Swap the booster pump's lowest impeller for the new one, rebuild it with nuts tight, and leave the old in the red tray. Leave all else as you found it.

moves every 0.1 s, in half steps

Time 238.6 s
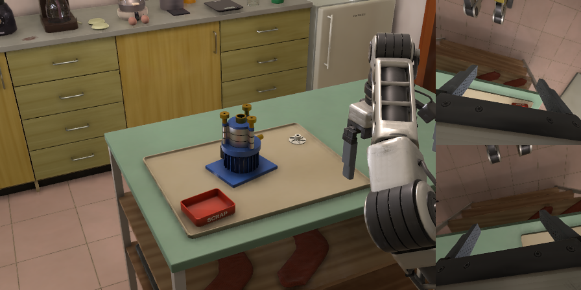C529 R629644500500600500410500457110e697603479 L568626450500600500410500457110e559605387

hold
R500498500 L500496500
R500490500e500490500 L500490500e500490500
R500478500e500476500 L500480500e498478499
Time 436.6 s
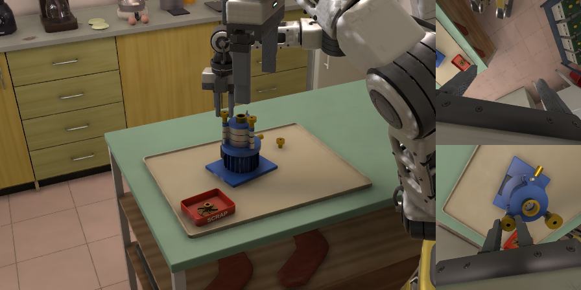C529 R501656571500600500598500478025e572598562 L512572422500600500463500407110e550552371

R500502500500606500500
R500502500500606500500
R500502500500606500504
R500502500500600500500
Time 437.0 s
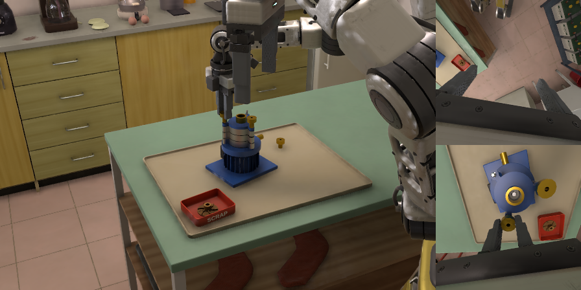C529 R501656571500600500546500411024e572598561 L512572422500600500463500407110e550552371

R500502500500562500500
R500502500500524500500
hold
hold
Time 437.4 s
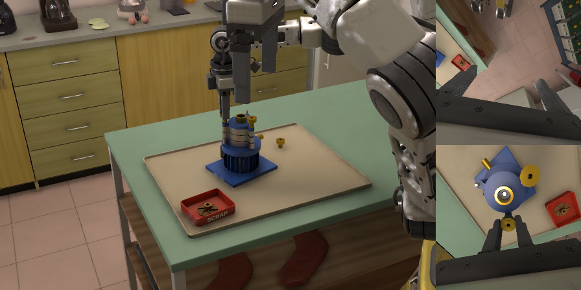C529 R501656571500600500519500402024e572597561 L512572422500600500463500407110e550552371

hold
hold
R500502500500454500510
R500502500500408500509
R500500500500388500500e500500500
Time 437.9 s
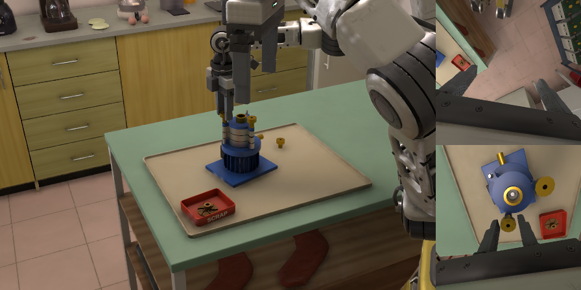C529 R501657571500600500549500413034e572598562 L512572422500600500463500407110e550552371

R500498500500388500500
R500498500500388500500
R500500500500390500500
R499500502500390500500
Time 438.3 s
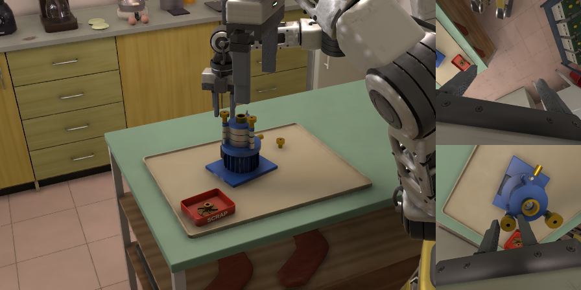C529 R501656571500600500599500487033e572599562 L512572422500600500463500407110e550552371

R500500500500388500500
R500500500500388500500
R500500500500388500500
R500500500500388500500
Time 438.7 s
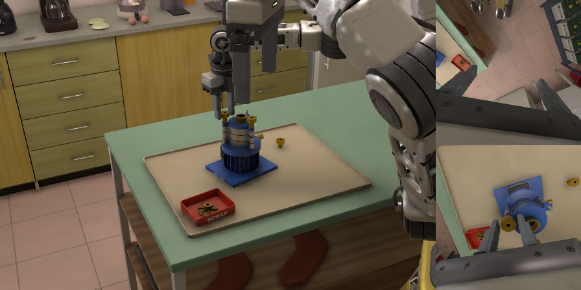C529 R501656571500600500577500564033e572600562 L512572422500600500463500407110e550552371

R500500500500388500500
R500500500500388500500
R500500500500390500500e502500501
R500500500500390500500
